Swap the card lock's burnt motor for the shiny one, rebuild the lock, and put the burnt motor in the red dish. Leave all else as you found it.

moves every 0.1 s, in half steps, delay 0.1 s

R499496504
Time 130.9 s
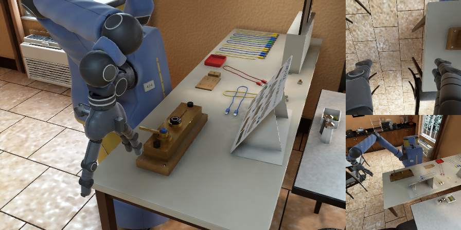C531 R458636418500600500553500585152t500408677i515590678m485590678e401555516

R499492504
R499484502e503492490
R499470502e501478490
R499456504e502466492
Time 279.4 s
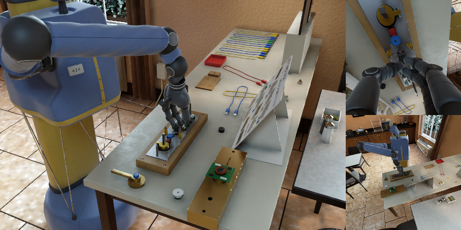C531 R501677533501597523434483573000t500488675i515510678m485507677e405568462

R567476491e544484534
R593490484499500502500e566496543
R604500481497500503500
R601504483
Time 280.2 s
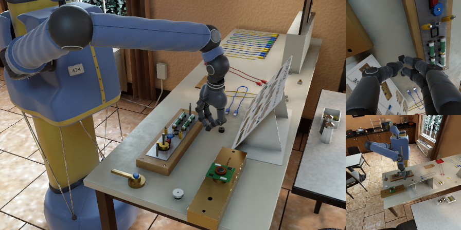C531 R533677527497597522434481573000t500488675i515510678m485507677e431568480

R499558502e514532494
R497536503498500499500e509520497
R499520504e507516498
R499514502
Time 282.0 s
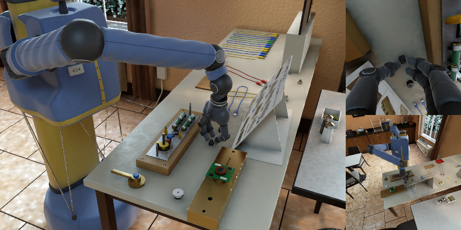C531 R535692526497598521434482573011t500483676i515517678m485515677e435576479

R499446504
R496426505501500498500
R484412510m500501500
R466404517501500498500e459448498
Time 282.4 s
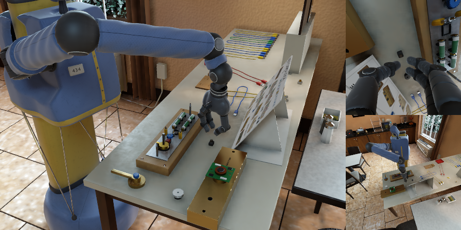C531 R535680527498598521434483573013t500482676i515517678m485517678e432571479

R455400524501500498500e451444496
R453400525502500499500e450450493
R455402526502500499500e451454496
R453408523e452456498
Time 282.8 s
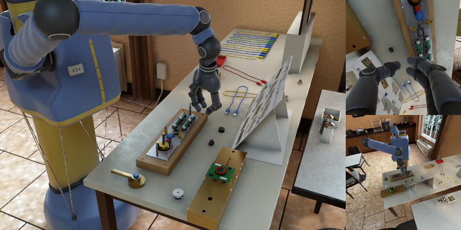C531 R525659531501598522434484573013t500482676i515517678m485518678e421559478

R460420521502500501500e462462501
R471438518
R482462511
R494484506
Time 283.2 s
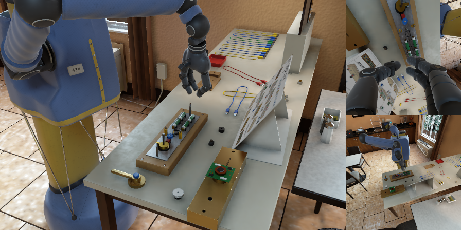C531 R518645535502597523434484573013t500482676i515517678m485518678e412550478

hold
R501500504500500500500
R499498504
hold
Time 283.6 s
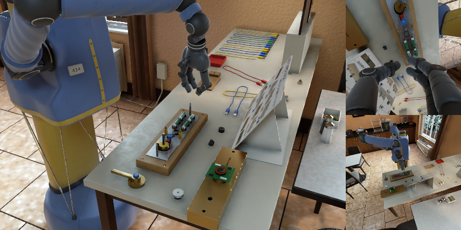C531 R517643535501597523434483573013t500482676i515517678m485518678e411549478

hold
R514504496500522500500
R529512488500546500500
R544520480500570500500
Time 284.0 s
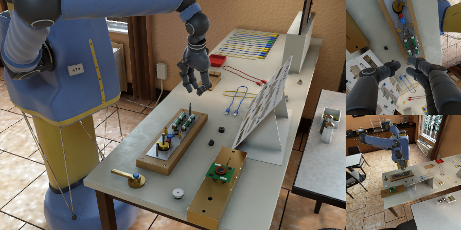C531 R519644534504597523442483580013t500482676i515517678m485518678e411550477

R553524476498586499500e515546477
R559526476498594499500e521542486
R561524477499598498500e529538494
R564524476499600498500e537536503
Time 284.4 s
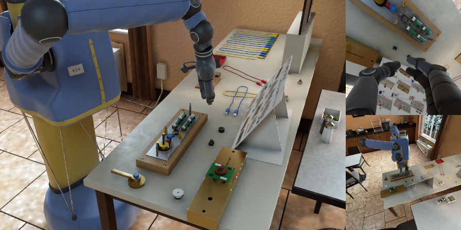C531 R531649528516597516502483599013t500482676i515517678m485518678e415559473

R562526475499600498500e548534513
R562526475498598499500e550504534
R559524476498592499500e552488549
R546518485496572499500e543478553
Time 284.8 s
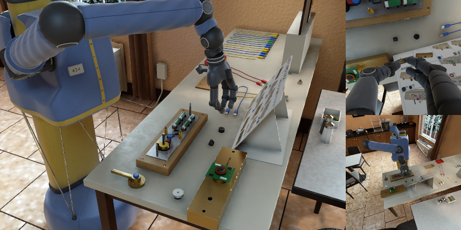C531 R545655522522598502567483572013t500482676i515517678m485518678e424564477

R531512488496550499500e530482540
R515502492497528497500e516492522
R504500499e506502506
hold
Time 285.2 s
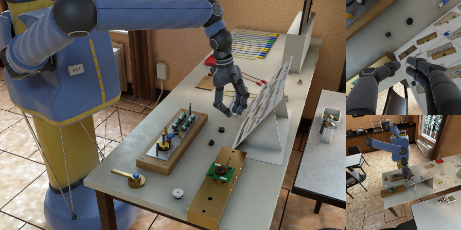C531 R550658519522597494587484547013t500482676i515517678m485518678e431560486

hold
hold
hold
hold
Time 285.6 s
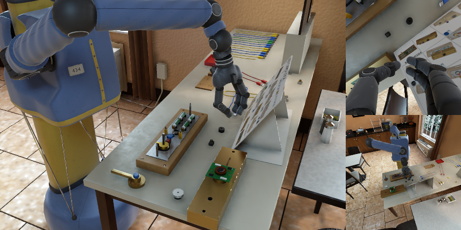C531 R551658519522597493586484548013t500482676i515517678m485518678e431560486

R499496504
hold
hold
hold
B499501500
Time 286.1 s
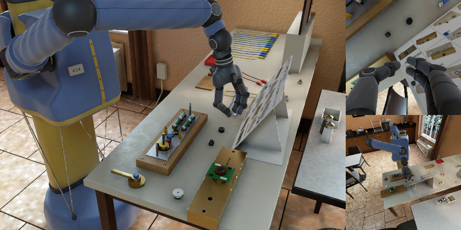C531 R550658519522597493586484548013t500482676i515517678m485518678e431560486

B498505500
B497512500
B495518499
B492524499
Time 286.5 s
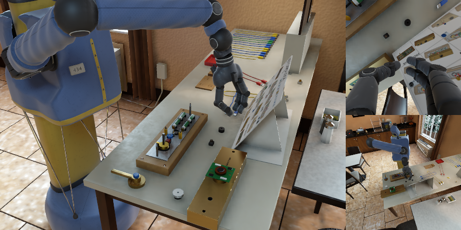C531 R552658522522597494586483548013t500482676i515517678m485518678e432560488

B490530500
B489536500
B488542500
B486547499
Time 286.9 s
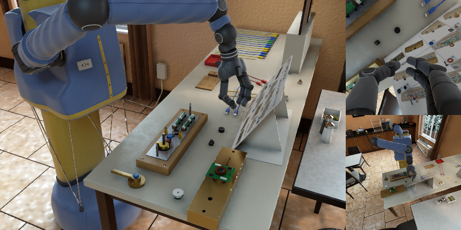C531 R558658535522597493586483548013t500482676i515517678m485518678e437559500

B484551499
B483556500
B482560500
B481563499
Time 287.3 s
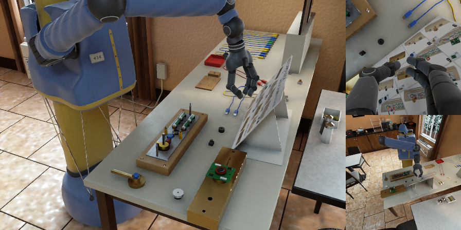C531 R568658557522597493586483547013t500482676i515517678m485518678e447560520

B480565499
B479567500
B479569500
R501498504 B479570499
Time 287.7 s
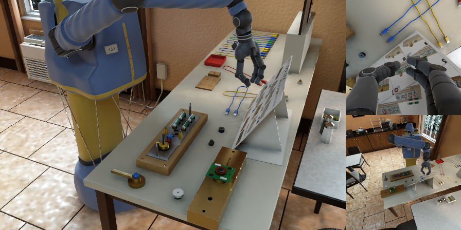C531 R579658579522597493587483547013t500482676i515517678m485518678e459560547

B478570499
B478571499
B479570500
B479568500
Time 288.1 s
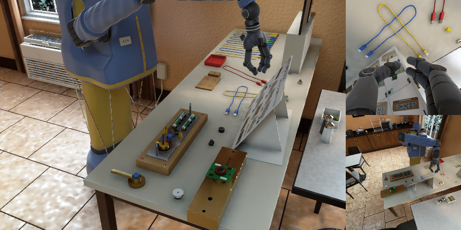C531 R595658611522597493587484547013t500482676i515517678m485518678e473560575

B479567499
B480565499
B482561500
B483558500
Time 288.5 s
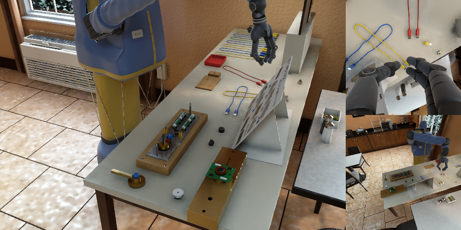C531 R608658638522597493587484547013t500482676i515517678m485518678e486560602

B483555499
B484550499
B487544500
B488539500
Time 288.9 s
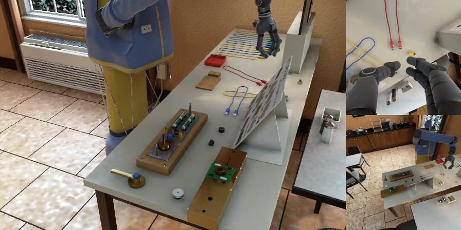C531 R618658659522597493587484547013t500482676i515517678m485518678e497560624

B489534499
B491529499
B493523500
B495516500
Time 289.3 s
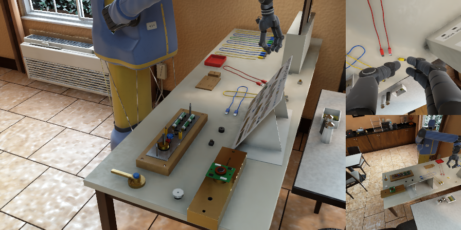C531 R624658672522597493587484547013t500482676i515517678m485518678e503560638

B497510500
hold
hold
R500498500
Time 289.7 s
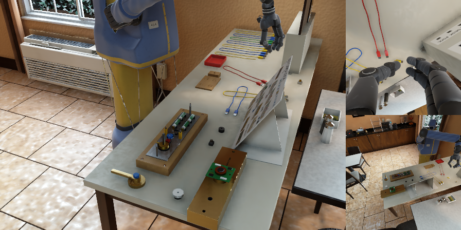C531 R626658675522597493587484547013t500482676i515517678m485518678e506560643

R514508496
R533518489
R553530478
R564538469
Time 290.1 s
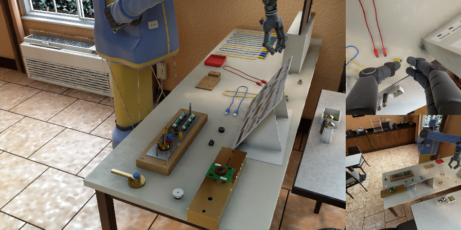C531 R631661673522597493587484547013t500482676i515517678m485518678e508562644

R569544467e553542525
R572546463498498499500e555544531
R574546464e557548534
R574546464e558554536
